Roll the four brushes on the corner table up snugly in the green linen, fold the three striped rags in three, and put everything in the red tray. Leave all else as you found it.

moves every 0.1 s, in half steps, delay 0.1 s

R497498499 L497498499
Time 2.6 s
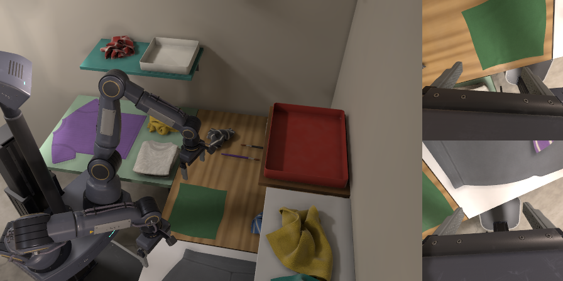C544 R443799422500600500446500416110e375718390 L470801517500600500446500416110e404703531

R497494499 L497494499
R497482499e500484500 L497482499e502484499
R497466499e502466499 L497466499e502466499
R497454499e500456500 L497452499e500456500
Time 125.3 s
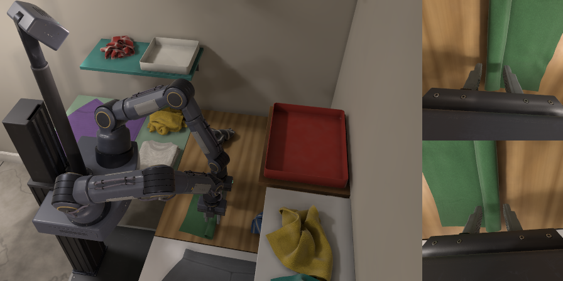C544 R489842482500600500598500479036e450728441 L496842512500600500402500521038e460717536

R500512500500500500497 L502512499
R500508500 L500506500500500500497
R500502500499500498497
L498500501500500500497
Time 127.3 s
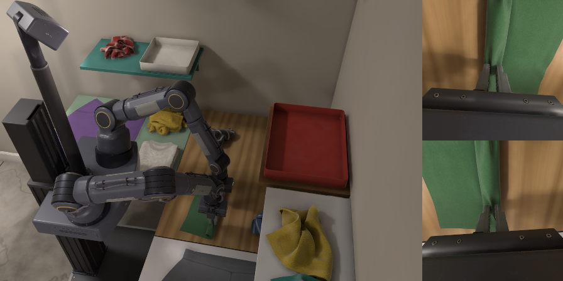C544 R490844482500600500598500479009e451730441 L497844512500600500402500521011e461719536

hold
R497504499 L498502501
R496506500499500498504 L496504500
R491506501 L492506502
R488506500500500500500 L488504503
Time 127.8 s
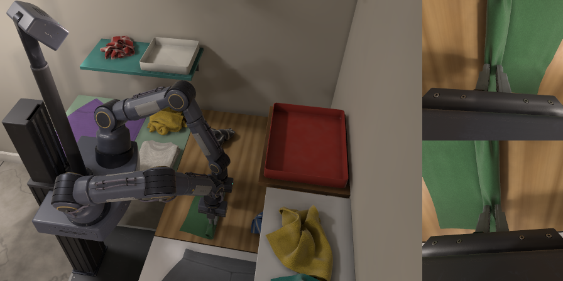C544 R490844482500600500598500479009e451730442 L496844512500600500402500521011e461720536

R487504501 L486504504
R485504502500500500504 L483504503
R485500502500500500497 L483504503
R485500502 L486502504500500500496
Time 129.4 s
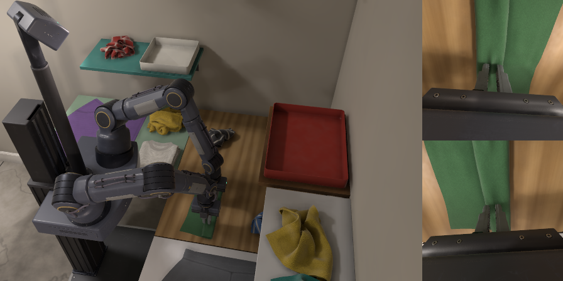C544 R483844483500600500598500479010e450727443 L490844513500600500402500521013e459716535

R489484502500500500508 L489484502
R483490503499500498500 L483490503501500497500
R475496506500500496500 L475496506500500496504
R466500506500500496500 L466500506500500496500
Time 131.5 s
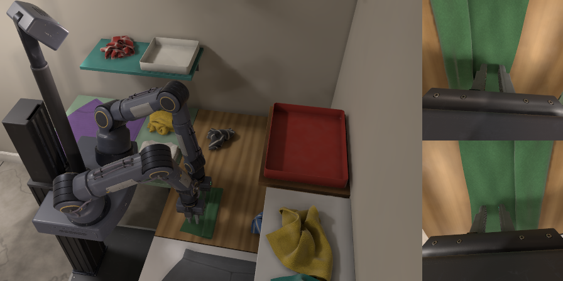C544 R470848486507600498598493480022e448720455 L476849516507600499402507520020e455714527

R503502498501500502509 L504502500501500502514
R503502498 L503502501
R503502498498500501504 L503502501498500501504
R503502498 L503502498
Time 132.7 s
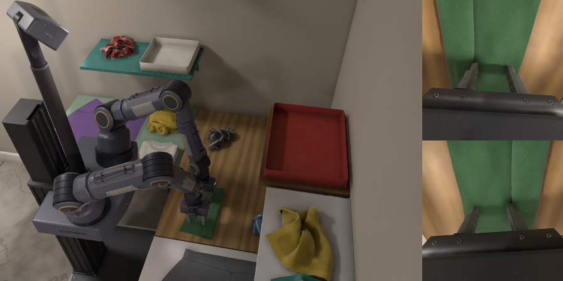C544 R473849485504600499598496480051e449723450 L479849515504600499402504520051e457715530

R505502497500500500504 L504500500500500500504
R504500500 L504500500
R503500498499500498504 L503500498500500500504
R503500498 L503500498
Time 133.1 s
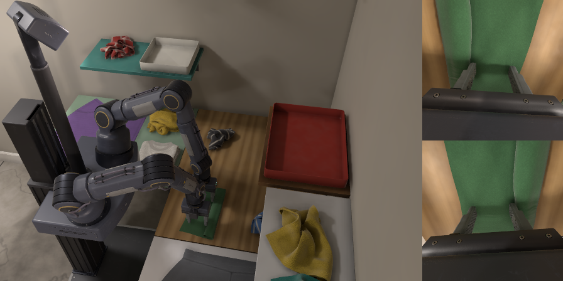C544 R474849485503600499598497479060e450724449 L480849515503600499402503520059e458716531

R503502498500500500504 L503500498500500500505
R504502500 L504500500
R504502500500500500504 L504500500500500500504
R504500500 L504500500
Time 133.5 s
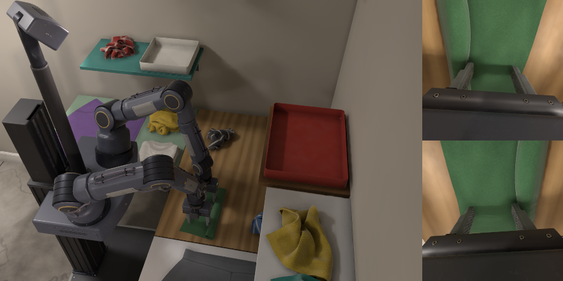C544 R475849485503600499598497479069e450725448 L481849515503600499402503520069e458716532

R503502498 L502500499
hold
hold
L500500500
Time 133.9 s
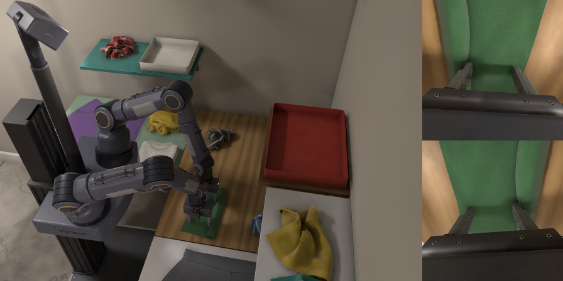C544 R476849485502600499598497479072e450725448 L482849515502600499402503520072e458717532

hold
R499500498499500498496 L500500500499500498496
R496498500 L496498500
R492494502499500498492 L492494502501500497491
R491490501 L491490501
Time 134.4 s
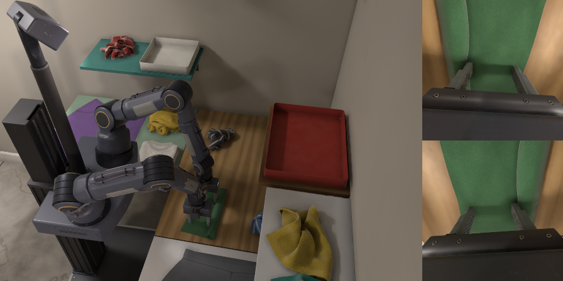C544 R475848485503600499598497479064e450725448 L482848515503600499402503520073e458716532

R491486501 L493486500
R498482501 L497482499501500502500
R507478500501500502495 L504478500
R514476496502500503500 L514476496499500503495
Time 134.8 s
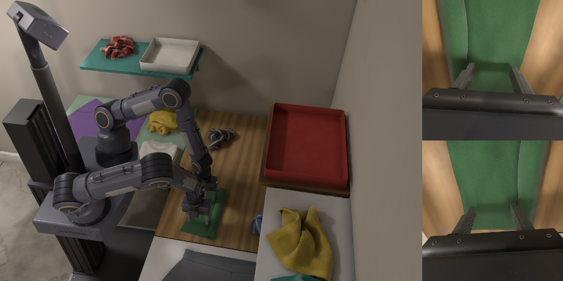C544 R475845485503600499598497479059e449722448 L481845515503600500402503521063e457714532

R519474493502500503497 L519474496500500504492
R521478496 L523478495
R523484495499500503500 L523484495499500503500
R525492494 L527492495
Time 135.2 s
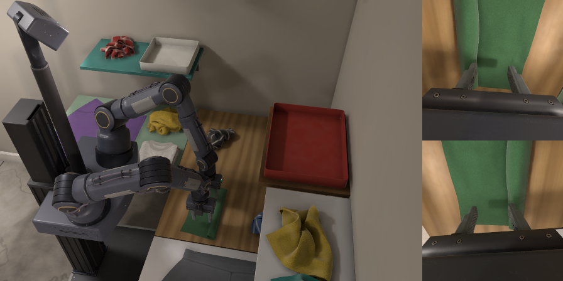C544 R479841484501600500598499479056e448722444 L485841514501600500402501521055e456712535

R528498492 L529498494
R531500493 L528500492
R531500493500500500497 L531500493502500499497
R525502494 L526500493502500499497
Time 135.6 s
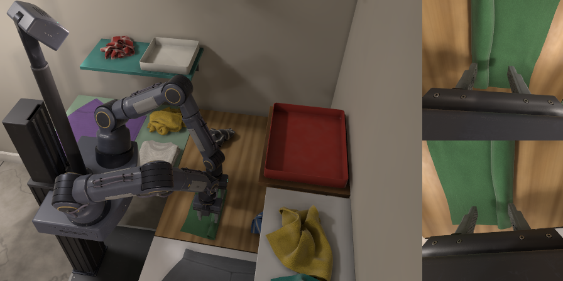C544 R486840482500600500598500479056e449724442 L492840513500600500402500520055e458714537

R520502495 L520502495
R511506498 L510508497
R504514500 L503514498
R500522500 L500520500
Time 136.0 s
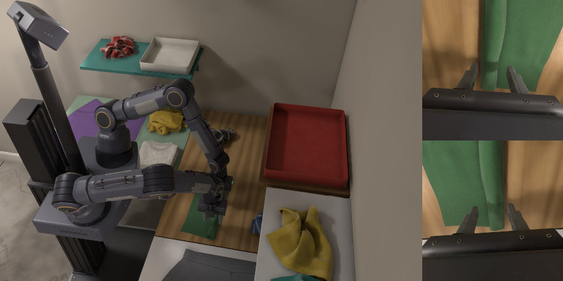C544 R489842482500600500598500479053e450727442 L496842512500600500402500520052e460717536

R499528498 L500526500
R499528498 L500528500
R500522500 L498524501
R500512500 L498514501
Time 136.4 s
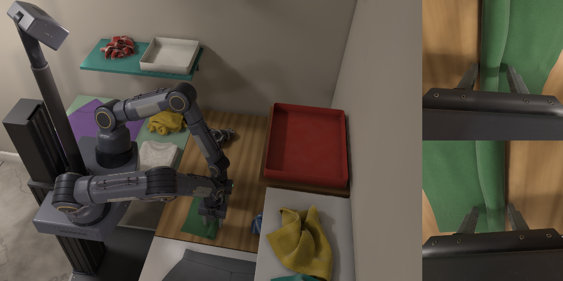C544 R490847481500600500598500479053e452731443 L496847512500600500402500520052e462721535

hold
hold
L497498499
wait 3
L497496499
hold
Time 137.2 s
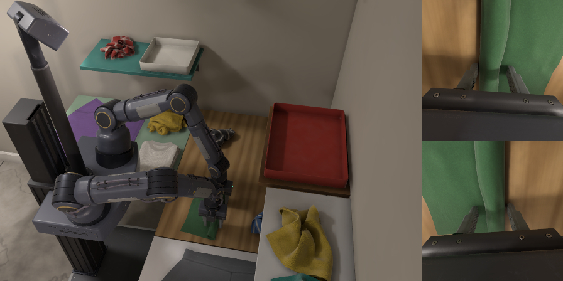C544 R490849481500600500598500479053e452733443 L496849512500600500402500520052e462723535

hold
hold
R498498501500500500497 L498500501500500500496
hold
hold
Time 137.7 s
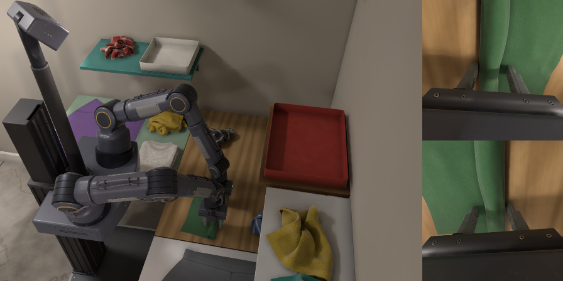C544 R490848481500600500598500479053e452733443 L496848512500600500402500520050e462722535

hold
R497500499
hold
R497500499500500500497 L500498500500500500497
hold
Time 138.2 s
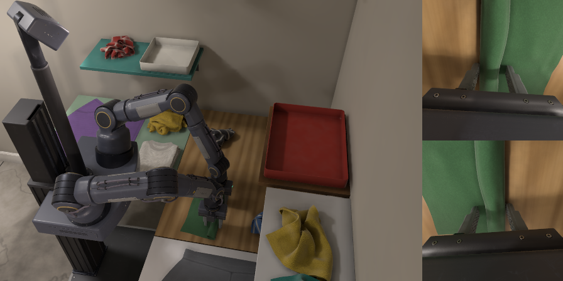C544 R490849481500600500598500479050e452733443 L496848512500600500402500520049e462723535

R498498501500500500497 L497498499500500500497
L497498499
R498498501502500499497 L497498499500500500497
hold
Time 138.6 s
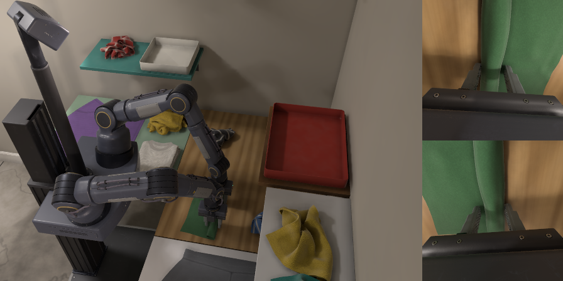C544 R490849482500600500598500479044e452733443 L496848512500600500402500520043e462723535

R499498498
hold
R498498501500500500497 L500498500500500500497
hold
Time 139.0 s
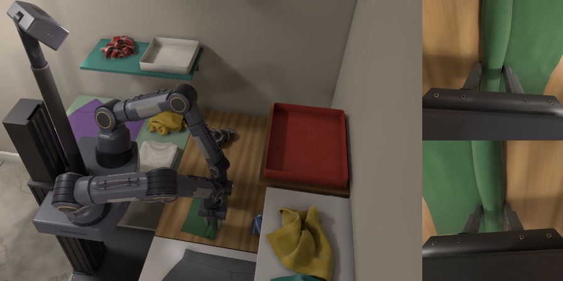C544 R490849481500600500598500479041e452733443 L496848512500600500402500520040e462723535

R498500501500500500497 L498500501500500500497
hold
R497498499500500500497
hold
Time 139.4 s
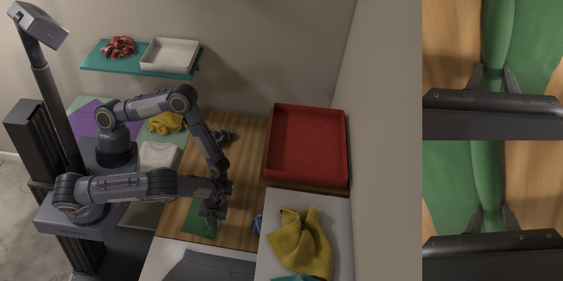C544 R490849482500600500598500479035e452733443 L496848512500600500402500520034e462723535

hold
hold
R499498498499500498497 L497498499500500500497
hold
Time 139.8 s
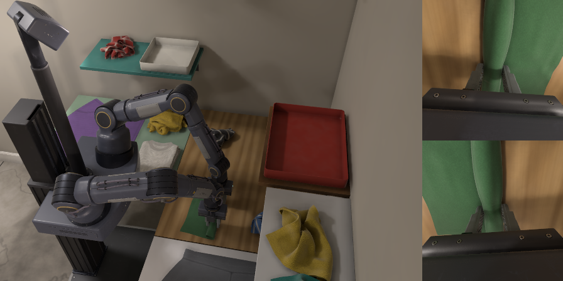C544 R490849482500600501598500479033e452733443 L496848512500600500402500520034e462723535

R498498501
hold
R500500500500500500497 L502498499499500498497
hold
